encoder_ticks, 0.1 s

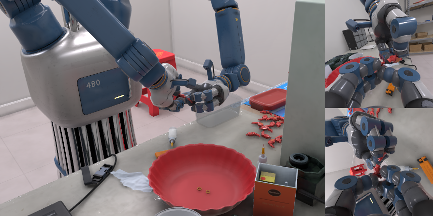R joints 0 67 7 80 22 53 53, 483 55 152, -30 66 -69, 35 -59 -73, 0, tips 0 -12 107, 15 11 113, -15 5 109. L joints 32 76 8 81 -117 -71 104, 516 92 133, 23 -97 0, -97 -23 -13, 0, tips 0 9 107, 16 -5 110, -15 -5 110. Torso joints 235. Camera 1147 -444 519, -74 51 -43, 59 80 -7
2049,2809,2132,2954,2295,2650,2646,0,0,-12,107,15,11,113,-15,5,109,2415,2916,2144,2964,721,1236,3229,0,0,9,107,16,-5,110,-15,-5,110,235

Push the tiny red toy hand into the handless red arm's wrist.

2049,2809,2132,2954,2295,2650,2646,0,0,-11,106,13,1,106,-15,5,109,2415,2914,2143,2969,724,1239,3233,0,0,6,105,15,-4,109,-15,-4,109,235
